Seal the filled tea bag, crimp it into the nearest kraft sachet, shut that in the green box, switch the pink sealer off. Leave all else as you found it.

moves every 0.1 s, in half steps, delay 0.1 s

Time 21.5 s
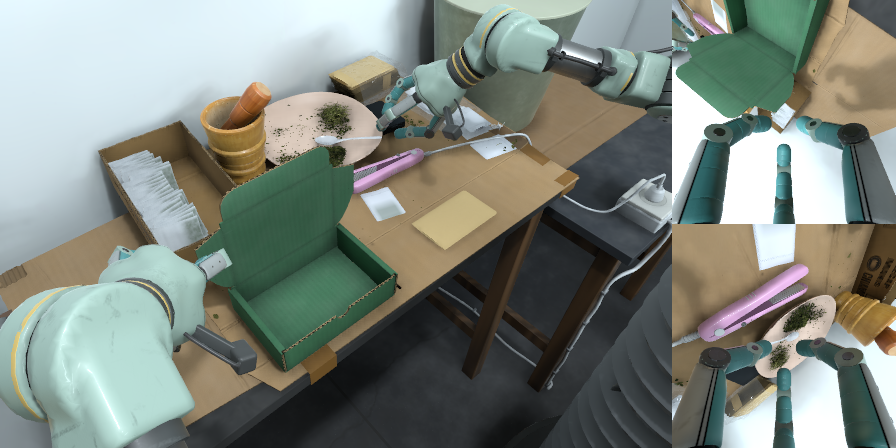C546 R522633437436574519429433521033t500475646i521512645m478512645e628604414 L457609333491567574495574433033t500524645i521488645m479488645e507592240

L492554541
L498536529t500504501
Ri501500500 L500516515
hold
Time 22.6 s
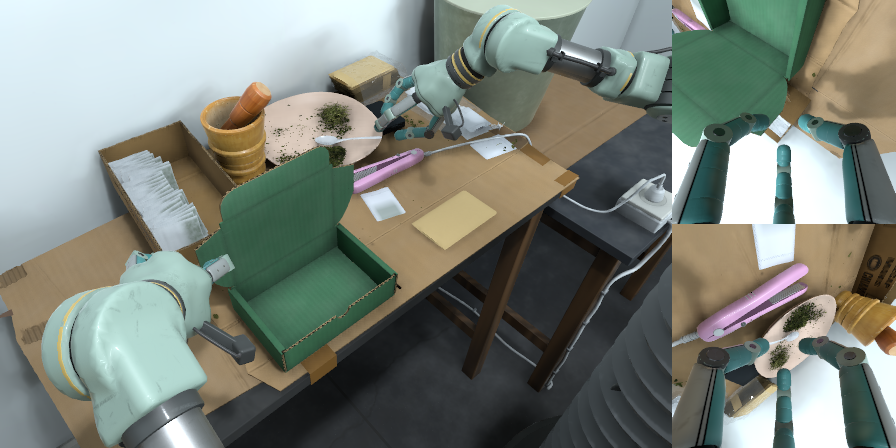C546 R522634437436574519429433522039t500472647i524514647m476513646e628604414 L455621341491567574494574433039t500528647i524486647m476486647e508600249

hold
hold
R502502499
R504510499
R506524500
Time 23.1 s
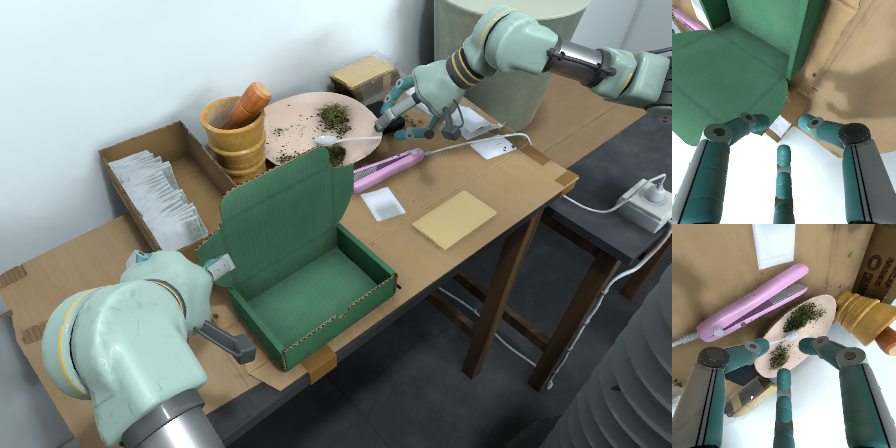C546 R522634437436574519429433522039t500472647i524514647m476513646e628604414 L455621341491567574494574433039t500528647i524486647m476486647e508600249

R506532500
R506530500
R506522502
R504510501
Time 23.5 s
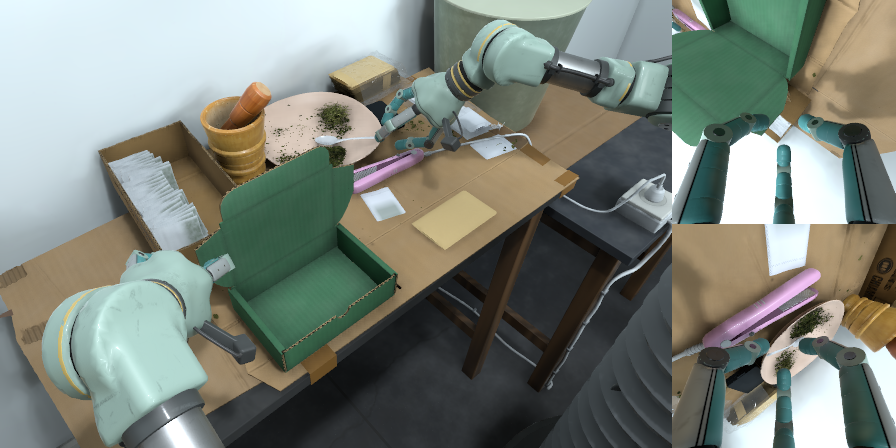C546 R523639437436574519429433521039t500472647i524514647m476513646e629607413 L455621341491567574494574433039t500528647i524486647m476486647e508600249

hold
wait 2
R502500499
R502502499
R502506499
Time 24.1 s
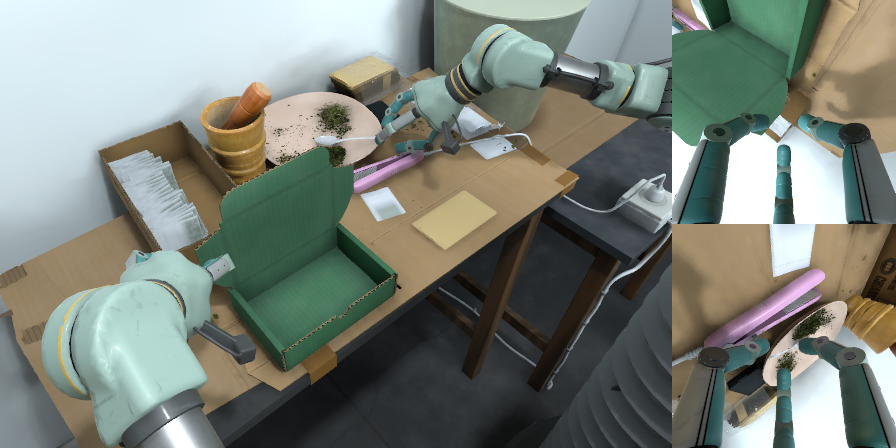C546 R523641437436574519429433521039t500472647i524514647m476513646e629607412 L455621341491567574494574433039t500528647i524486647m476486647e508600249

R502508499
R504510499
R504510499
R504510501
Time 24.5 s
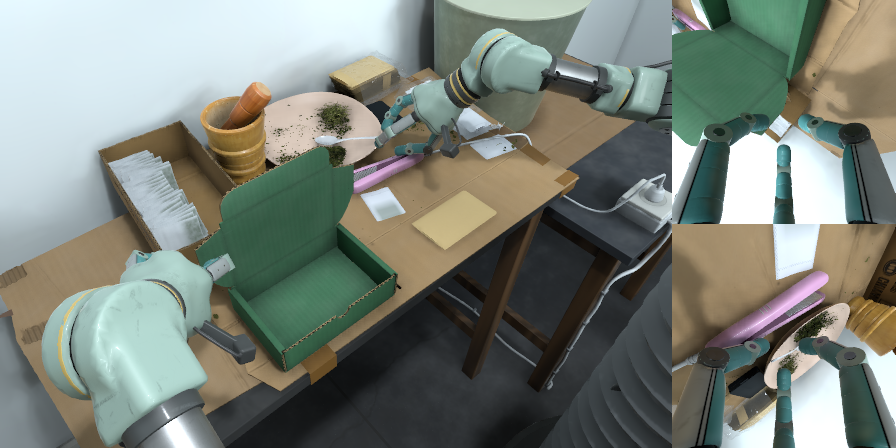C546 R523643437436574519429433521039t500472647i524514647m476513646e629608412 L455621341491567574494574433039t500528647i524486647m476486647e508600249

R502510501
R502508499t500499500
hold
Rt500496501
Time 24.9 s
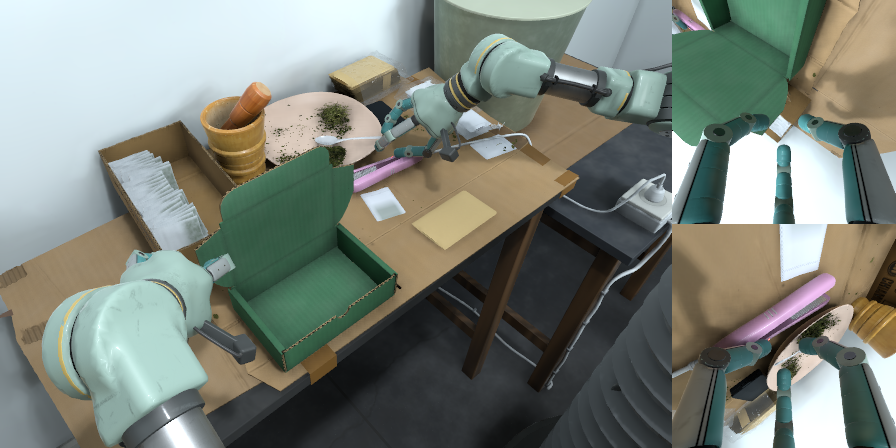C546 R523645437436574520429433521037t500475646i524514647m476513646e629609411 L455621341491567574494574433039t500528647i524486647m476486647e508600249

R502496499t500495502
Rt500494502
Rt500493502
hold
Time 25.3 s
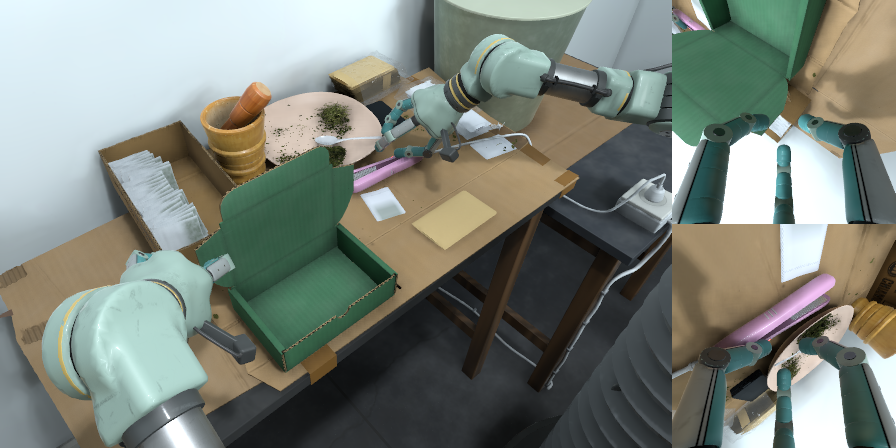C546 R523644437436574520429433521038t500475646i524514647m476513646e629609411 L455621341491567574494574433039t500528647i524486647m476486647e508600249

Rt500494502
Rt500494502
R502498499t500493502
R502490499
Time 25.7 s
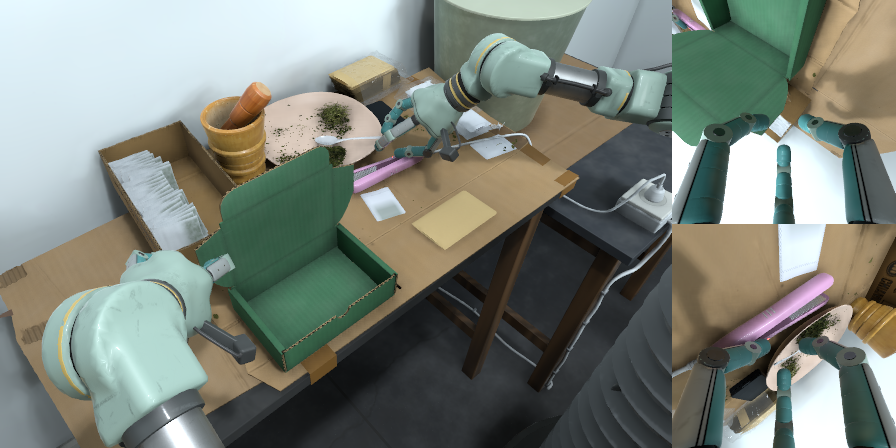C546 R523644437436574520429433521039t500473646i524514647m476513646e629609411 L455621341491567574494574433039t500528647i524486647m476486647e508600249

R504476499500498500500
R504456501
R504446501
R502450499t500503499
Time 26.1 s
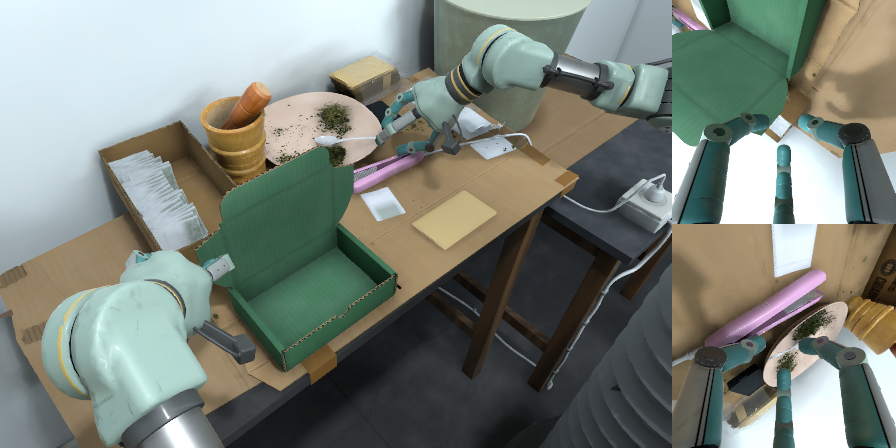C546 R523640437436574519429433521043t500467648i524514647m476513646e629607412 L455621341491567574494574433039t500528647i524486647m476486647e508600249

R502466499t500505499
R502480499
hold
hold
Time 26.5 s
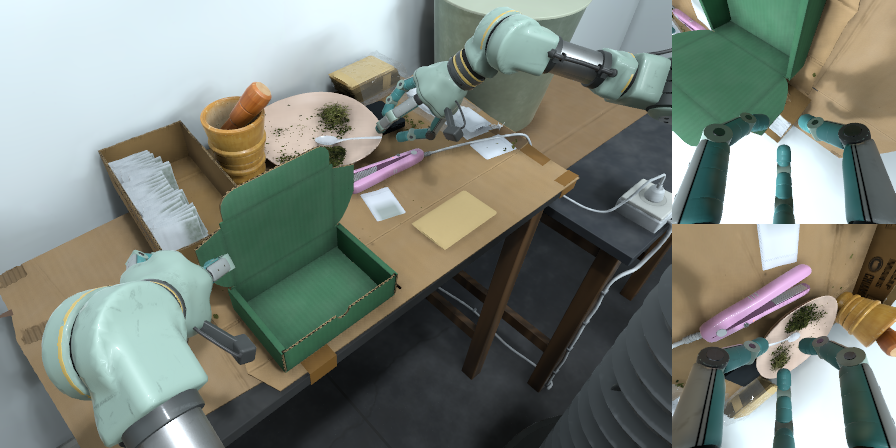C546 R523634437436574519429433521040t500472647i524514647m476513646e629605414 L455621341491567574494574433039t500528647i524486647m476486647e508600249

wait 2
R503496490
R500492479
R494486457504498501500
R490480436505496504500
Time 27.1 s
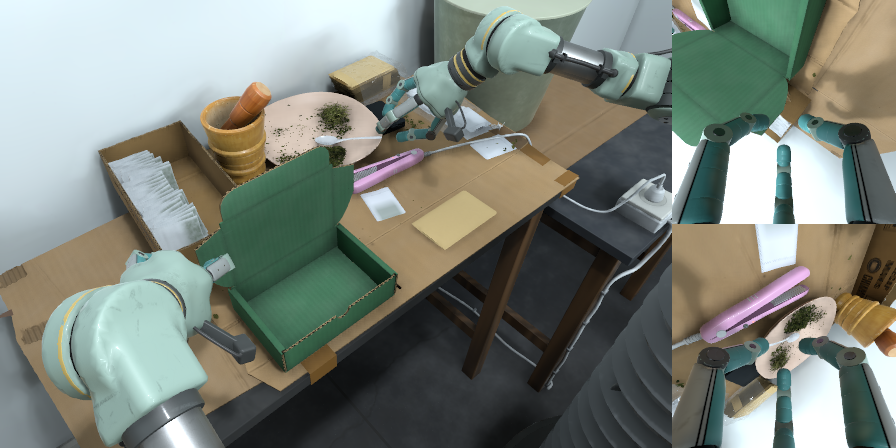C546 R523634436436574519429433521040t500472647i524514647m476513646e629605414 L455621341491567574494574433039t500528647i524486647m476486647e508600249

R486476414507496504500
R483472401507496504500
R482470392507496504500
R480470390507496504500
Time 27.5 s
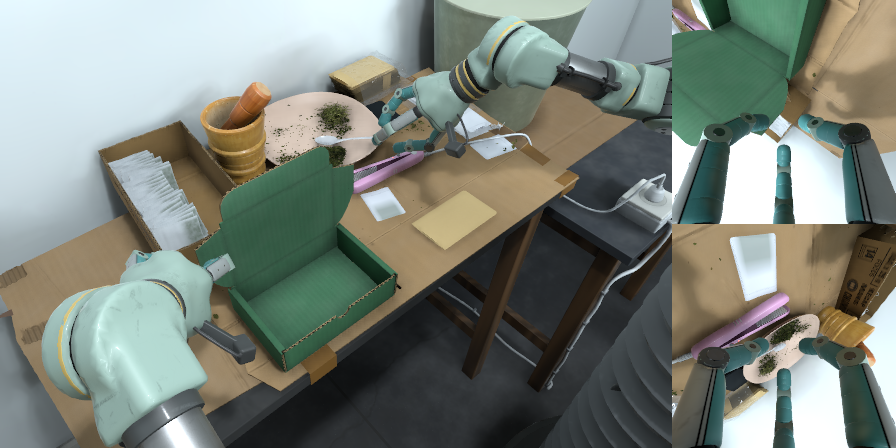C546 R520630422434572520430431516040t500472647i524514647m476513646e626607410 L455621341491567574494574433039t500528647i524486647m476486647e508600249

R482470392509496505500
R481470394509496505500
R485470404507496504500
R488474415505496504500
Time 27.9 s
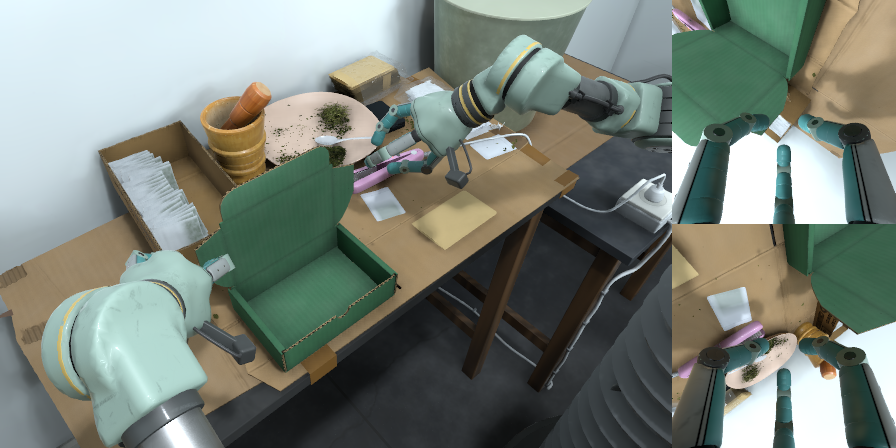C546 R516625403432569522431428511040t500472647i524514647m476513646e620610404 L455621341491567574494574433039t500528647i524486647m476486647e508600249

R491480439505498504500
R495488459503498503500
R500492479
hold
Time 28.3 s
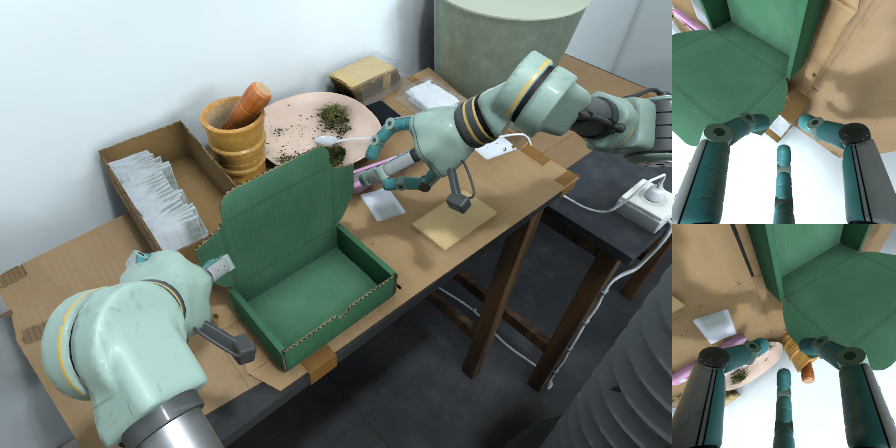C546 R514622390430567523432427507040t500472647i524514647m476514646e615611398 L455621341491567574494574433039t500528647i524486647m476486647e508600249

hold
hold
R494498505 L500498508
R485498508 L499500516
R475498501 L509502528
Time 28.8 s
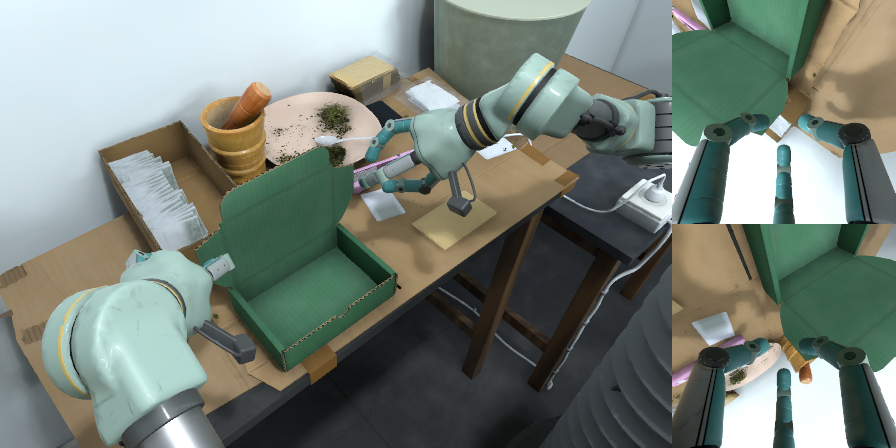C546 R513622389429567523433426507040t500472647i524514647m476514646e615611398 L455621342491567574494574433039t500528647i524486647m476486647e507600249

R468502488 L521504533
R465504477 L533504535
R466504473 L537504530
R470502474496504501500 L536506525501496496500
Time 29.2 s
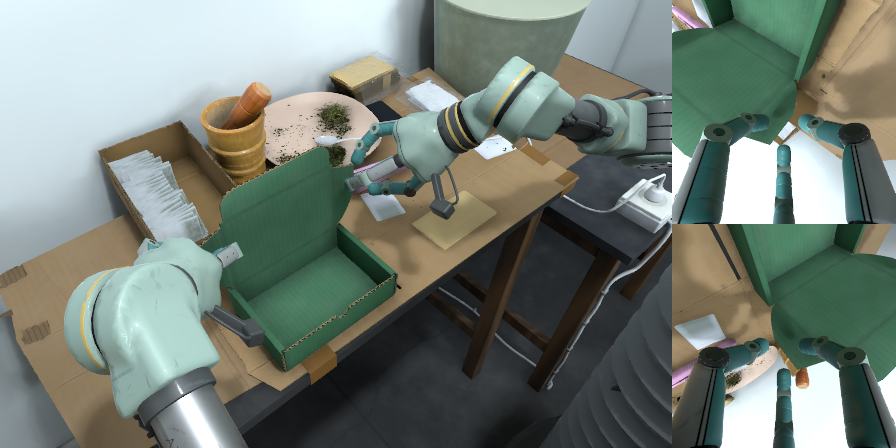C546 R507623388430567523432427507040t500472647i524514647m476514646e610610395 L457622347491567574494574433039t500528647i524486647m476486647e507602253

R475502478491510503500 L531504522501490490500
R486504483481518507500 L523504515501482482500
R495504488474522509500 L515502506504476474500
R500502492472526510500 L512502501505474470500
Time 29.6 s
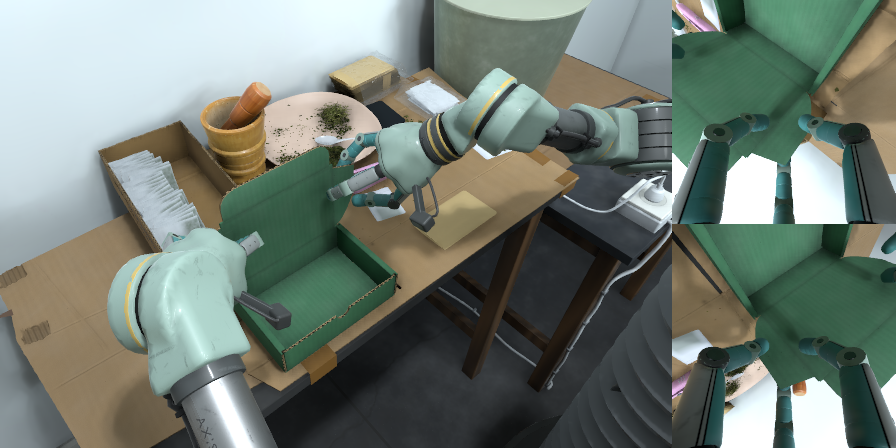C546 R502624384430567523434426515040t500472647i524514647m476514646e606609390 L462623351491567574502574433039t500528647i524486647m476486647e508604254

R502502492470528510500e497514476 L511502499505474470500
R502502492470528510500 L511502499503472470500
R502504492470528510500 L511504499503472470500
R502504492469528512500 L511502499503472468500
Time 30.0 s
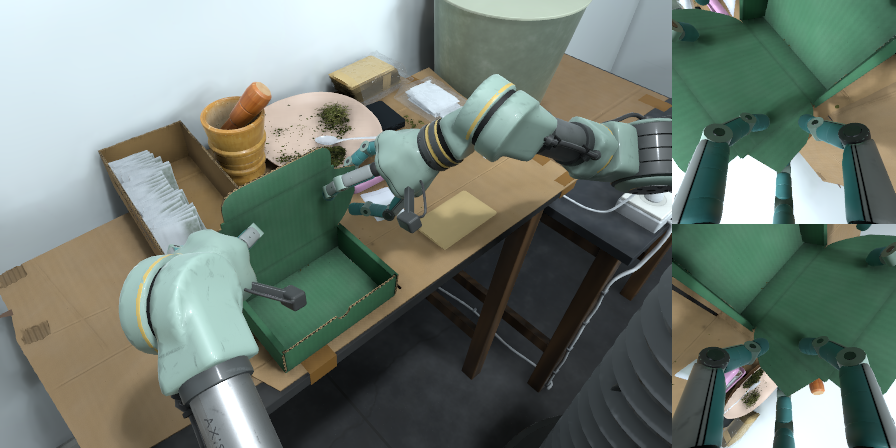C546 R502625383430567523443427539040t500472647i524514647m476514647e606613385 L464624352491567574527573437040t500528647i524486647m476486647e508604253

R504504493469528512500 L511502497505474468500e504508501
R505502491470526510500m500499500 L509502497503474468500i501499500
R505502491470526510500 L511502497503474468500m501503499
R504500493470528510500i499502500 L511502497503472468500m501504499
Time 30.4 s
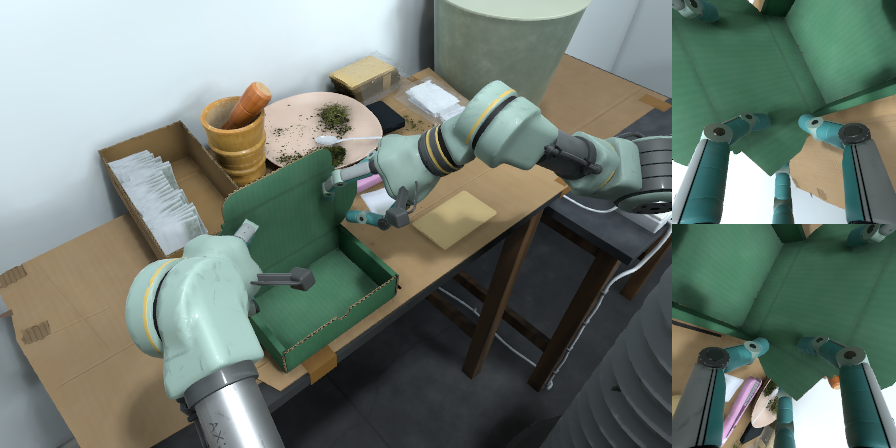C546 R502626381429567522456434561041t500472647i525512646m475516647e606617380 L465625351492567574551567446041t500528647i524487647m475483647e509604252

R502502492470528510500m501496499e497506482 L511502497503472470500m501506499
R503502490470528510500i498504501m501495499e497500495 L511502497503472470500i500497500m502507499
R503502490470528510500i498505501m501493499e497500495 L511502497503474468500i500496500m502508498
R503500490468528509500i498506501m502492498e498500493 L513502500501474467500i499495500m502509498
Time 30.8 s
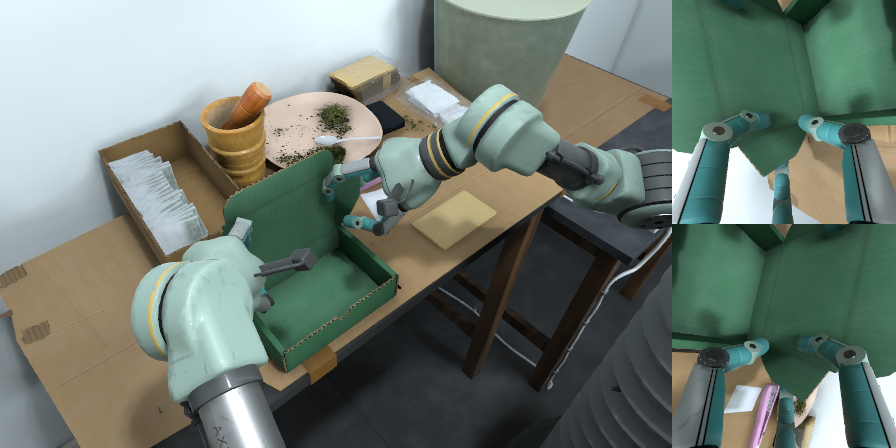C546 R502626380429567522472445578043t500472647i525511646m475519647e606618376 L466626351492567574571556458042t500528647i525489646m474482647e509604250

R501500490468526509500m502491498e495498496 L515500500501472467500i499495501m503510498
R497500489468526509500i498507501m503490498e496494501 L516498503501472467500i499494501m502510498
R495500488468526509500m502490498e493492502 L518498503503472468500i499494501m502510498
R492498483466526509500i499507500m502489498e491488503 L519498506504474466500
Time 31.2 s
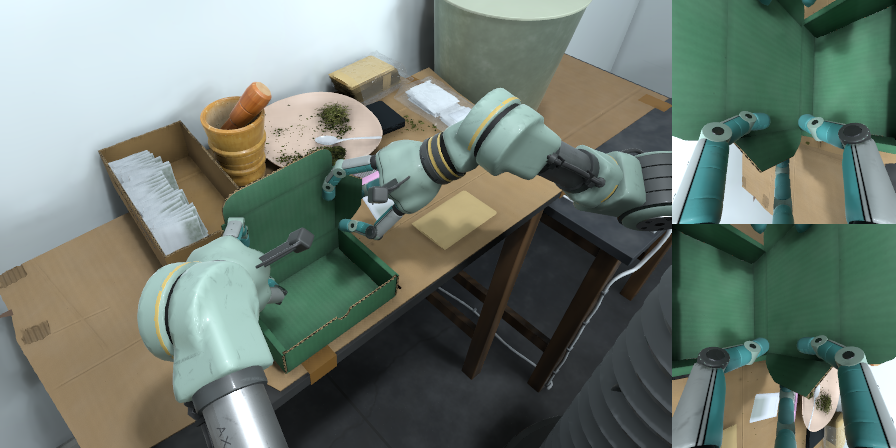C546 R502627378428567521489460591041t500472647i524512647m475518647e606619375 L468626351493567574587540472041t500528647i525487646m475484647e509603249

R489498480468524509500m502489498e487486502 L522498509503476468500m502509499
R483496478475516507500e485484502 L525496514501484475500
R482496478486508504500i501503501e482480503 L527496516m503506499
R486496483493502502500i502502501 L519496512500498494500i501501500
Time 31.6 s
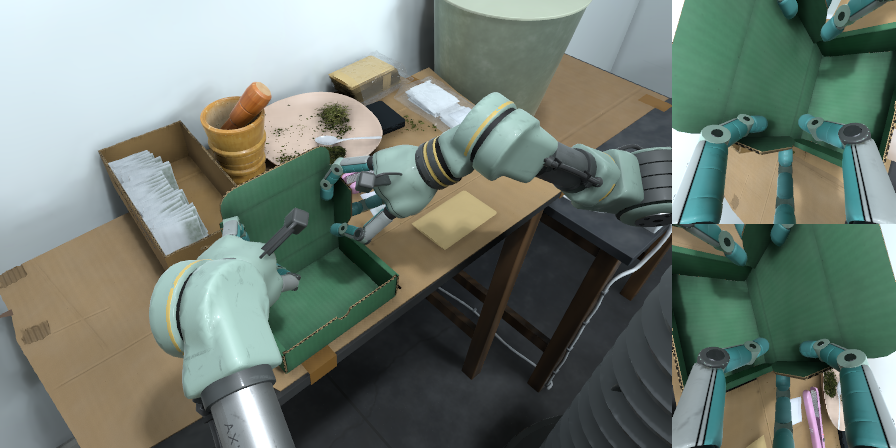C546 R500627375428567519505477597040t500472647i522517646m475512646e604617376 L472626352495567574596522486040t500528647i523483647m475489646e509603249

L512496508i501503500m503503499
Ri501499500m503496499
R502494499i501496500 L504494501502502501500m503502499
R509494505504496499500i501496500m503498500e502494513 L497496495501504504500m503501499
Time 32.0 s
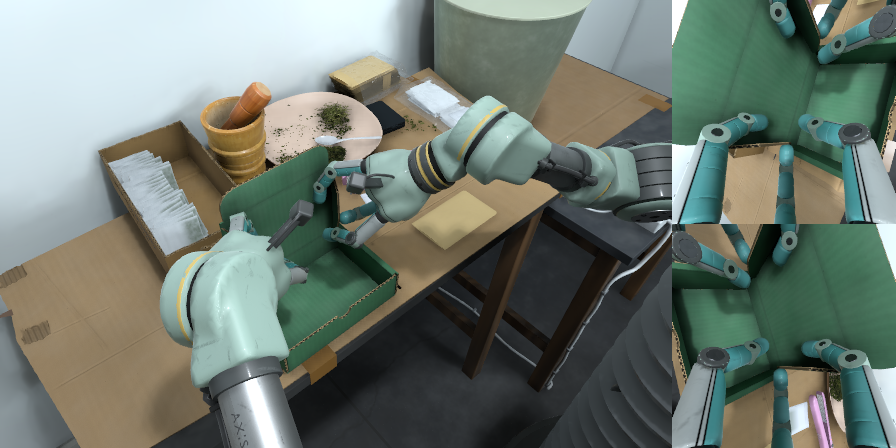C546 R498627373428567518506480598041t500472647i523519647m474510646e603616376 L473626354496567574597519487040t500528647i524485647m475489646e509603250

R516496511511494499500e507492527 L491496489501508511500
R521498514518486495500m502500500 L485496487498514520500m503500499
R520498516525480493500i500499500m500505501 L483496487498520527500m501498500
R516498515529476492500m499506501 L484496489497524530500m500497500
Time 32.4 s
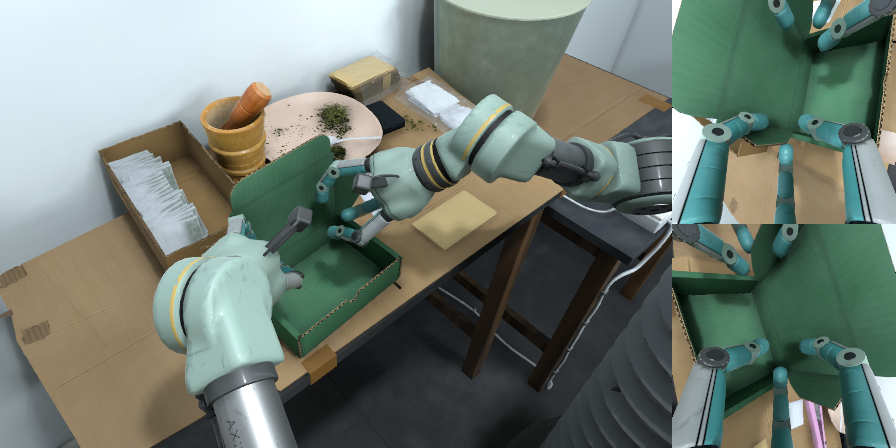C546 R499627375428566519502475597038t500472647i524515647m477508646e604615380 L472626352496567574595525483038t500528647i525486647m477490646e509603249

R513496514531474493500 L486496490499524533500m499497501
R511496512529474492500 L490496493499526533500m498498501
R512496510530474490500 L492496493497526530500
R516496509529476492500 L492496491497526530500
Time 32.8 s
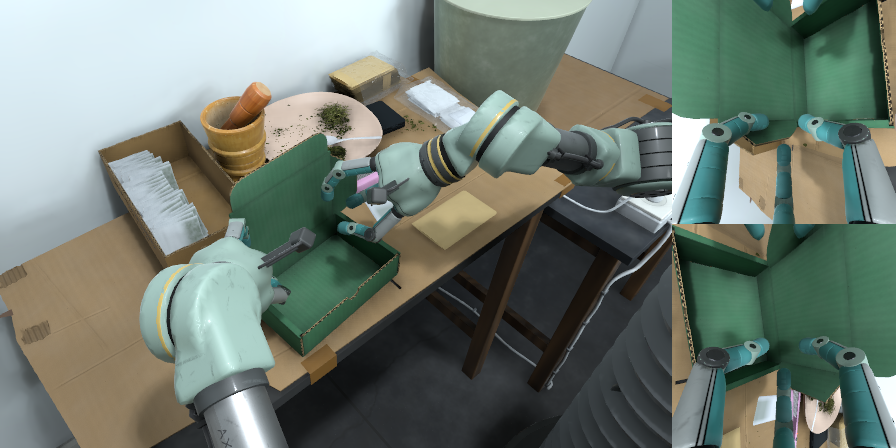C546 R502627378428567520486458589040t500472647i524514647m476513647e606613386 L469626350494567574585542469040t500528647i525486647m477486646e509603249

R522496504528478491500 L492496483498522529500
R537496501518484495500 L496496465499514518500
R548494493 L500494452
R548496491 L502494452499502502500e510492465
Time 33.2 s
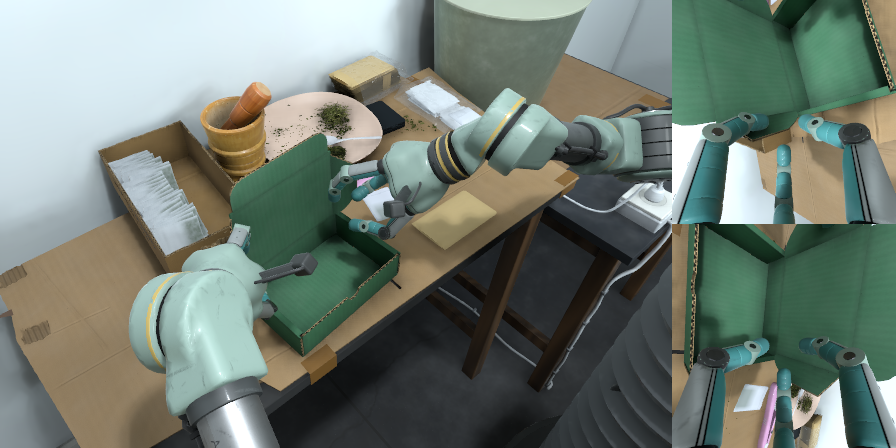C546 R505627379428567521472445578040t500472647i524514647m476514647e608612390 L467626348493567574572555457040t500528647i525486647m476486647e510602247

R538496490e518522497 L504496464
R524498497 L504498480
hold
hold
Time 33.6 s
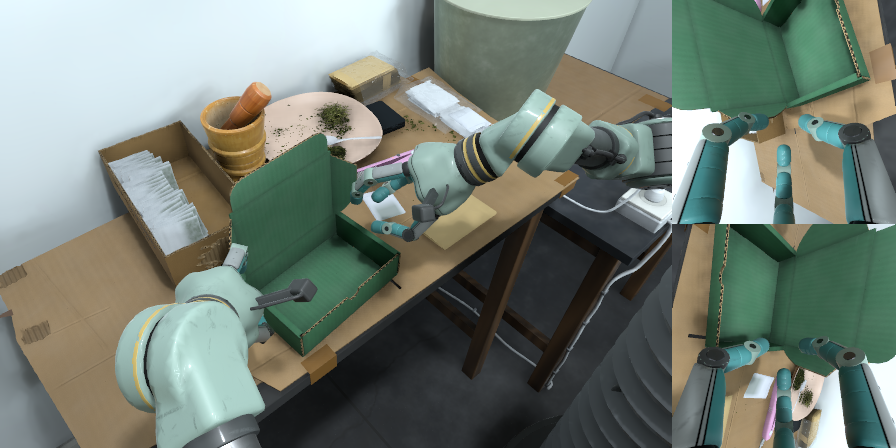C546 R512626377428567521471444577040t500472647i524514647m476514647e613616391 L467626340493567574571555456040t500528647i525486647m476486647e511601241

hold
hold
R499492496493502502500 L512498501499502498500
R493486494486504506500 L524500505496502493500
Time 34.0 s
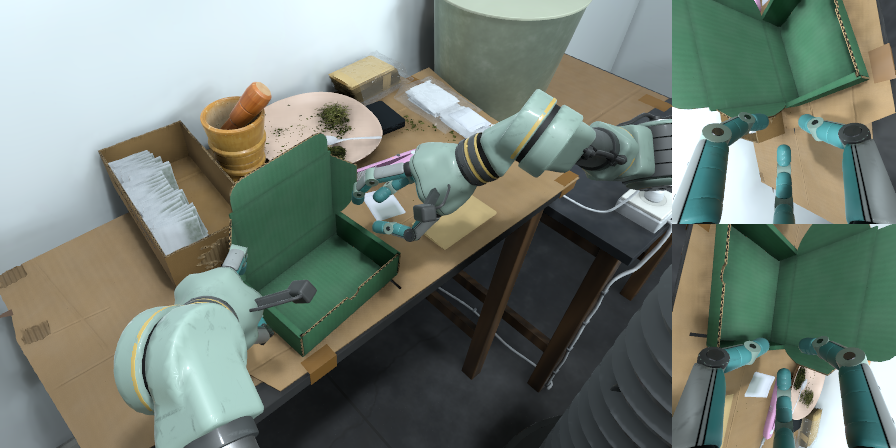C546 R512626377428567521471444578040t500472647i524514647m476514647e613616391 L467626340493567574571555456040t500528647i525486647m476486647e511601241

R488478492476506510500 L546504514492506485500
R484474491469508512500m499501500 L565508521488508478500
R481470488464510515500 L582510526486510471500
R479468487462512516500 L592512529484512468500
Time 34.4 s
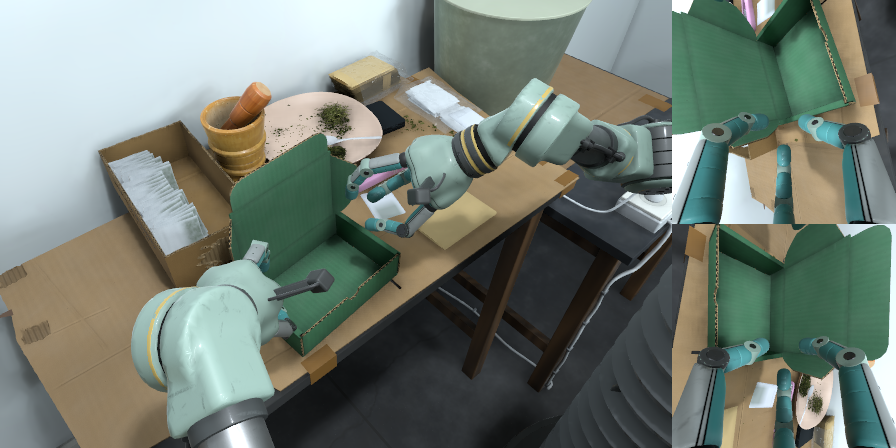C546 R509623376425565514477456587040t500472647i524514647m476514647e612616389 L476628343503571570574545451040t500528647i525486647m476486647e510600242

R479468486462510516500 L595514530483512466500
R479468486462510516500 L595514532483512466500
R481470486462510516500 L587516530485512466500
R481468486462510516500t500499500i501500500 L576520526488510471500t500499500i498501500m502501500e497520545
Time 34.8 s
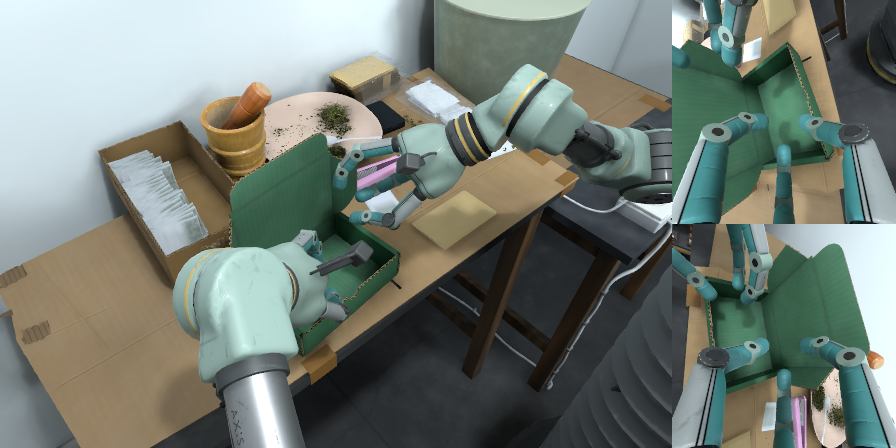C546 R505618373420560504487476596041t500472647i524514647m475514647e611617386 L493631349524575562578523442040t500528647i525486647m476486647e507599248

R481468486462510516500 L552532515491508481500i499501500m501500500e505526533
R479468486463510514500 L531542509m501501500e512530522
R479470486463510514500 L512550501i499501500e515532513
R479468486462510516500i501501500m499500500 L504552499t500499500m501501500
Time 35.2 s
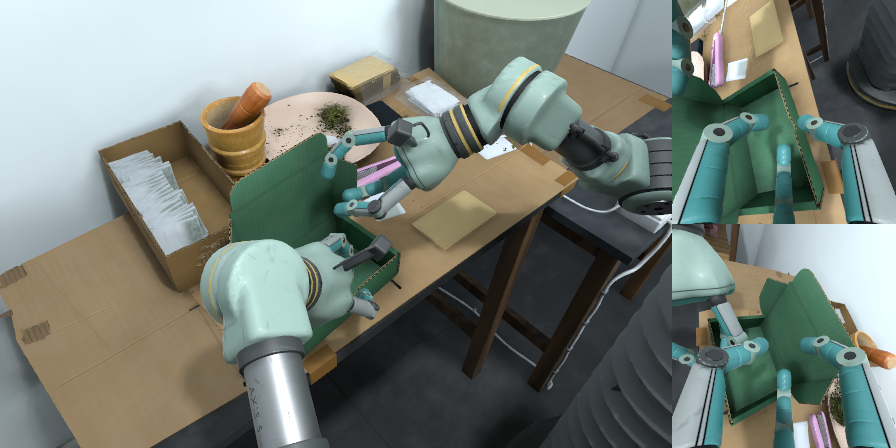C546 R500612370415552496494499600042t500471647i525514647m475514647e609619382 L501638351535575557577512438038t500527647i524487647m477487647e508603253

R481470488464512516500 L502544499
R481470486464512516500e492504477 L502532501500500500500t500497500i497501500m502501500
R481470486464510516500e493498489 L502516501t500496499i494503498m506503498
R479468486462510516500t500499500e494494498 L502506499t500497500i497502500m503502500
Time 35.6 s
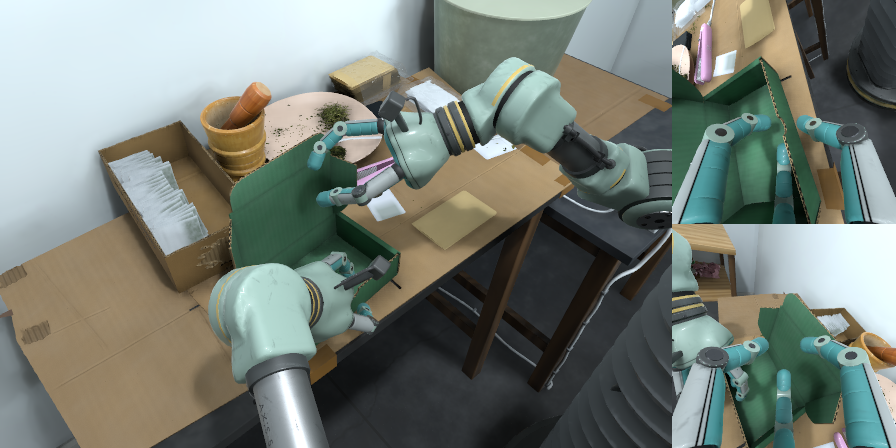C546 R496607368410543491501522598043t500471647i526515647m475514647e608620377 L501645351535575557577511437033t500524647i521488647m479488647e510607254

R475470486462510516500e490496491 Lt500496499i495503498m505503498
R468470488464510515500e486490492 Lt500491497i489507495m511506495
R456476495469508512500e477474506 Lt500499500i499500500m501500500
R443482502476506510500e469460512 Lt500495498i494503498m506503498
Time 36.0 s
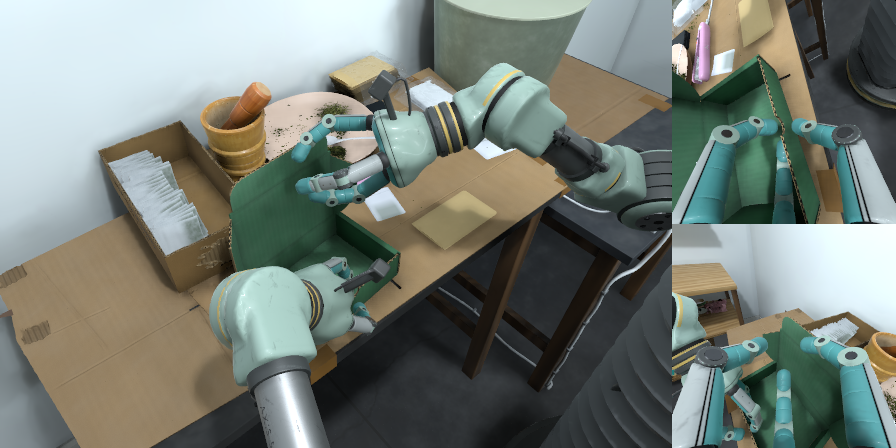C546 R490602365406532488504544590044t500470647i526515647m474514647e606619376 L501646351535575557577511437015t500517644i513493643m487493643e511608254

R439494509486504506500e466456511 Lt500490495i488507493m512507493
R444504513e468456509 Lt500487494i484509491m516510491
R464520510e481472509 Lt500487493i484510489m517510489
R484532506 Lt500487493i484509489m516510489
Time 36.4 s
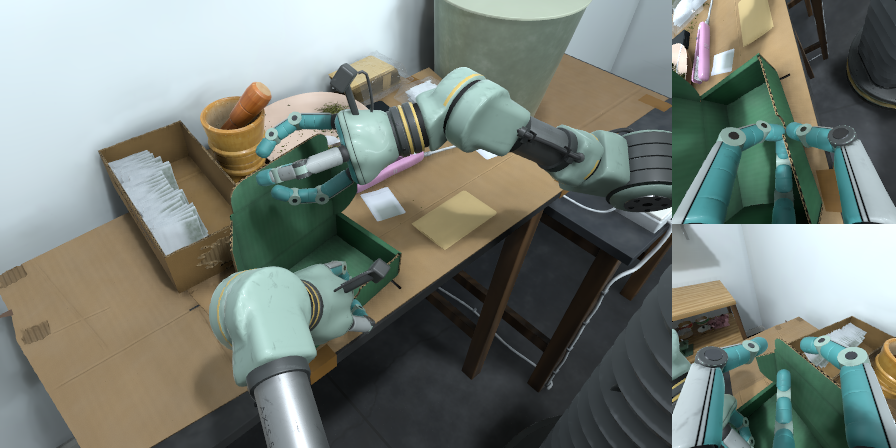C546 R479602367405528488504552585044t500470647i526515647m474514647e601612378 L501646351535575557577511437001t500511642i506496640m494496641e510608254

R499534502 Lt500486493i484509489
R504528501 Lm516510488
R504516499 Lt500486493i483510488
Lt500486492m517510487
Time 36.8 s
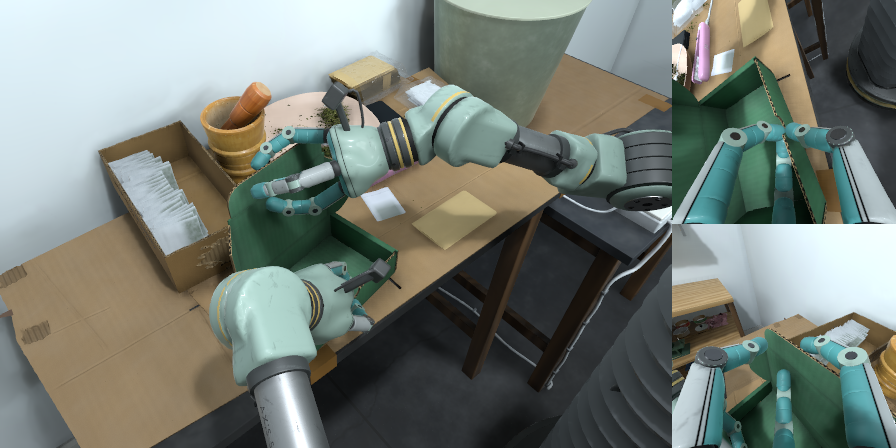C546 R478608368405527488504552585044t500470647i526515647m474514647e601612378 L501646351535575557577511437000t500510642i506496641m495497641e510608254

Lt500485492
Li483510487m518510487
hold
Lm517510487
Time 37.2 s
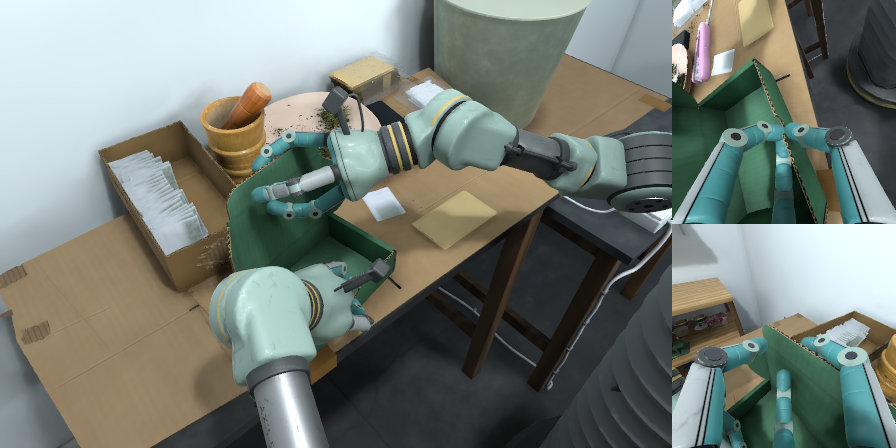C546 R478609368405528488504552586044t500470647i526515647m474514647e601613378 L501646351535575557577511437000t500510643i505496641m495496641e510608254

Lt500486492i484510488m516510488
R504496501 L504498501i484510489m516510489
L503498503t500487493i485509489m515509489
Li485509489m515509489
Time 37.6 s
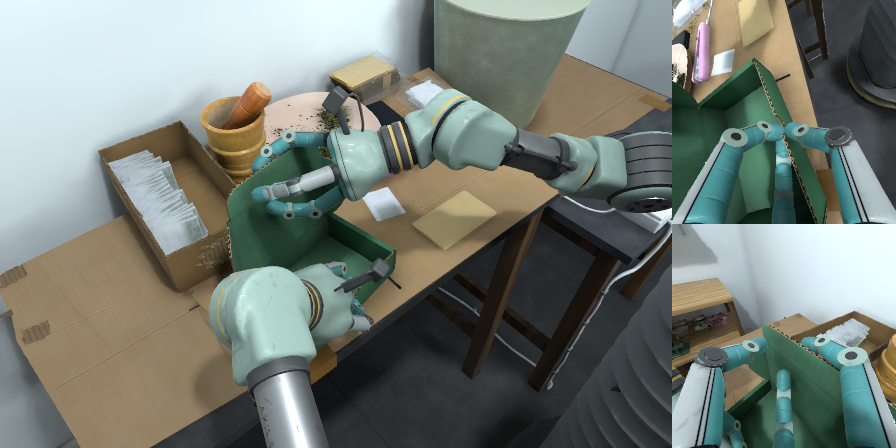C546 R478609368405528488504552585044t500470647i526515647m474514647e601613378 L501646351535575557577511437000t500510643i506496642m495496642e510608254

Lt500488493i486509490m514509490
Lt500489494i487508491m513508491
hold
Li488508491m512508491
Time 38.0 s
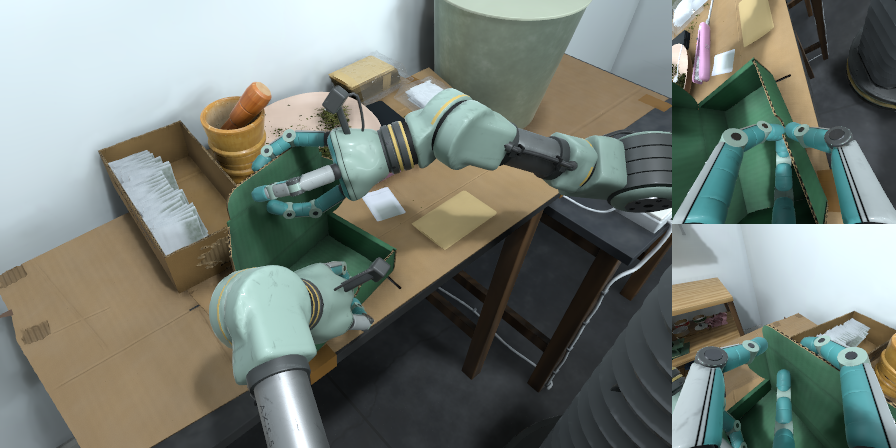C546 R478609368405528488504552585044t500470647i526515647m474514647e601613378 L501646351535575557577511437000t500510643i506496642m494496642e510608254

Lt500490494i488507492m512507492
R504496499504498501500
R506498500510496503500 Lt500490495
R506500500520494504500 Li489507493m511507493
